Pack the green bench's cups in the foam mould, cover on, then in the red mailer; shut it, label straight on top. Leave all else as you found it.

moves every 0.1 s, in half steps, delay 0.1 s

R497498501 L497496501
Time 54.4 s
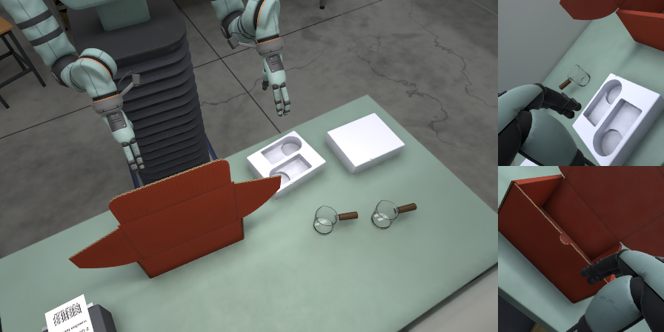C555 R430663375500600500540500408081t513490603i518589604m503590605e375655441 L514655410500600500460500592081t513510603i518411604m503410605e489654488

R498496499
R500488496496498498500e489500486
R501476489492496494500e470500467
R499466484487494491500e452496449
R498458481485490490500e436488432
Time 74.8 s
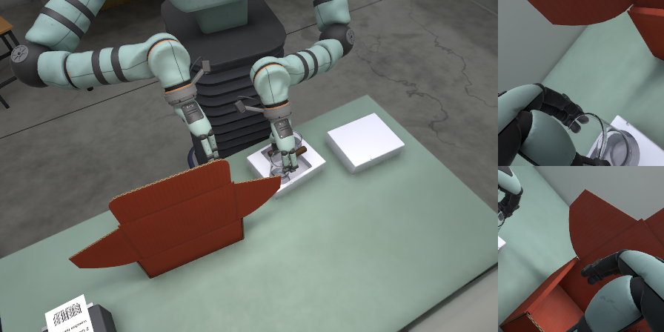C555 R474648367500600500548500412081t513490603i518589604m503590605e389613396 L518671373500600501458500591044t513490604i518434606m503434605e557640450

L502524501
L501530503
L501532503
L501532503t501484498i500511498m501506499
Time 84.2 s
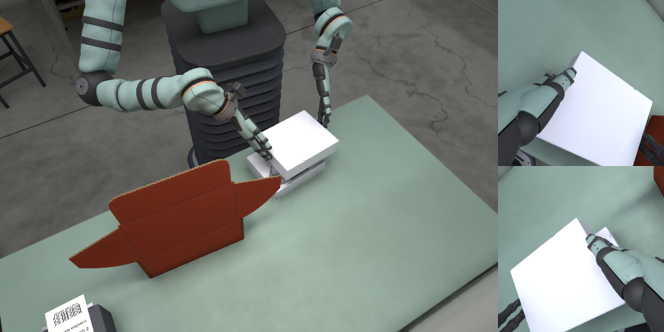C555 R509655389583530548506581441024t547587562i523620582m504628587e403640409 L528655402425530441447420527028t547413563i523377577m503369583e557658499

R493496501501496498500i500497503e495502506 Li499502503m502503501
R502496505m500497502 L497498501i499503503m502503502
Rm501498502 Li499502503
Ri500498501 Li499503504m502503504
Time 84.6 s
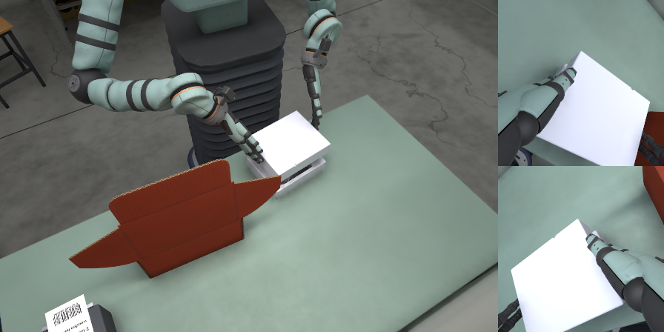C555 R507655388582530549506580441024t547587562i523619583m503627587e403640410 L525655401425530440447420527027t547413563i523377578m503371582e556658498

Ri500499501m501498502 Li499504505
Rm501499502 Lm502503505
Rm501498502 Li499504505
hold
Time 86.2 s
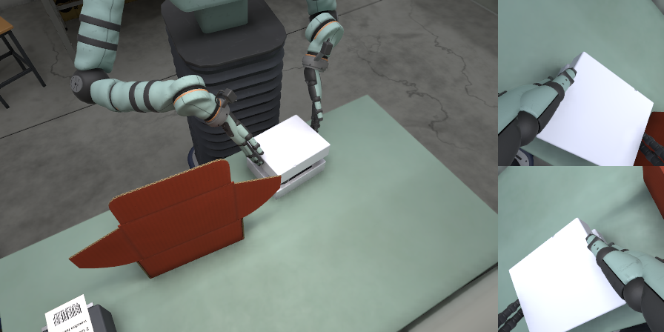C555 R507659388582530548506580441025t547587562i522620581m504629586e403642412 L526658401425530441447420527026t547413563i522379581m504371586e557658501

R502522505 L496524500
R502518505i500496504m501496504 L496518500i499504504
R504510506m501496504 L496510500i499503504
Ri501496504m501496504 Lm501504504
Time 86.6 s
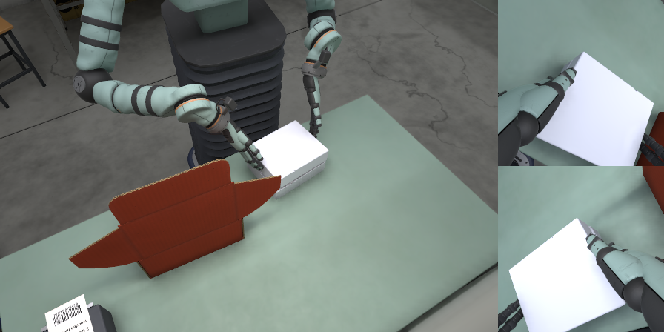C555 R507664388582530548506580440024t547587562i522619582m503628586e403643414 L526663401425530441447420527025t547413563i522380581m504371586e556658502

Rm501496504 Li499504504
Li499503504m501503503
R501496503 L499498502m501502502
R488494494i500497504m500496504 L512496511
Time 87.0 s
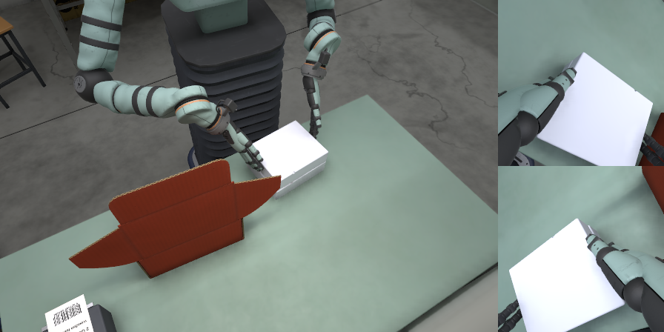C555 R507664388582530548505580440024t547587562i523619582m504627587e403643413 L526664401425531441446420527025t547413563i523379581m504372586e556658503

R474492485m500497504 L526494520i499502502
R479494489i500502499m500501500 L520494517i500500499m500499499
R492496498501500498500i500503496m500504496 L508496506499502502500i500498498
Li501498497m499498498
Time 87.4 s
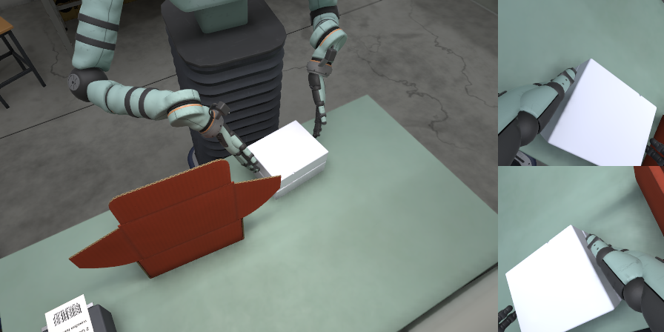C555 R503663386582529549507580441022t546587562i523618584m504626589e400642413 L530663404424529442447420528024t547413563i522382584m504373587e559657506

hold
Ri500499500 Li501498498
Ri500502497m500501499 Li500498497
Ri500503496 L503498504
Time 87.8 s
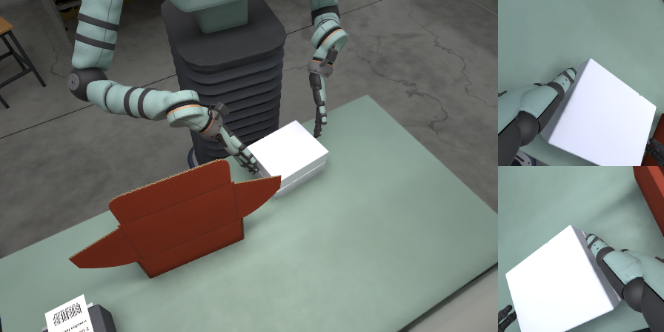C555 R503663386582529549507581441023t546587562i522617586m504628586e400642413 L530663404424529442448419528025t547413563i523380583m504371586e559657505

R501498503
hold
hold
Li500498498
hold
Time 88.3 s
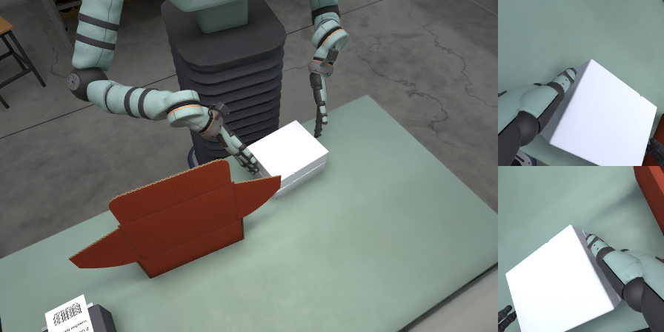C555 R504663386582529549507581441024t546587562i522618585m504629585e400642413 L530663404424529442448419528025t547413563i522381583m504371586e559657506

R501496503 L501498503i500498497
R504496502i500499500 L504498502 B499499500
R508498502i500502497 L508496502 B499497500
R510498503 L510496503i500499499 B498495500
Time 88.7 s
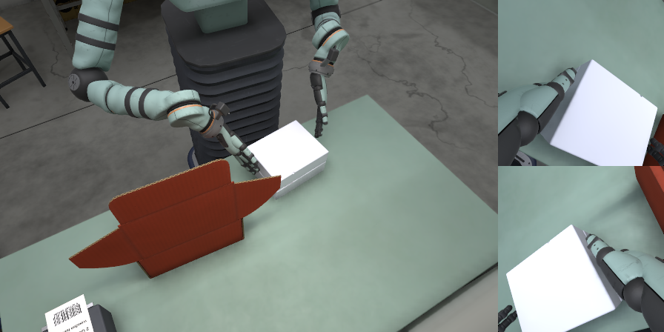C555 R504663386582529549507581441023t546587562i522617586m504629585e401642413 L531663404424529442448419528025t547413563i522381583m504371586e559657506

R511498501 L511498501i501498498 B497493500
R513496500 L513498500 B496492500
R518496500 L518496500i500498498 B496491500
R521498502 L522496500i500499498 B496490500
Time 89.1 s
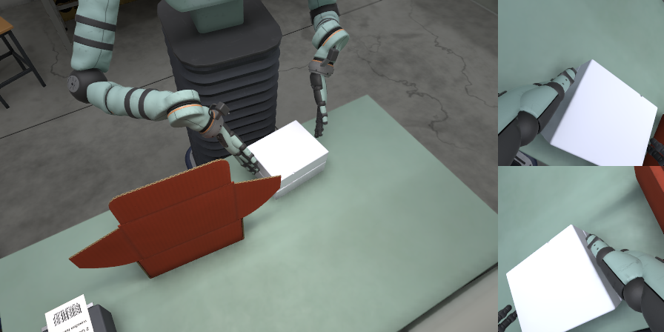C555 R504663386582529549507581441024t546587562i522618585m504629585e400642412 L530663404424529442448419528026t547413563i523379581m504371586e558656506

R526498502 L526498502 B495489500
R527498500 L527498500 B495488500
R527496500 L527496500i500499499 B494487500
R529496501 L527496500 B494486500
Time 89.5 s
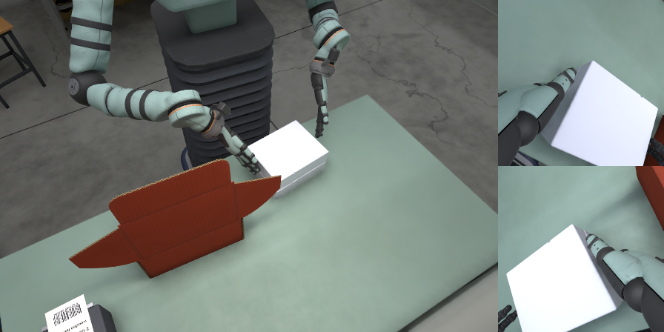C555 R504663386582529549507581441024t546587562i522618585m504629585e400643411 L531663404424529442448419528025t547413563i522380583m504371586e556655507

R529496501e533506497 L529496501 B494485500
R530498499 L531498500i500498498 B494485500
R532498498 L531498500 B493485500
R531496500 L531498500 B493486500
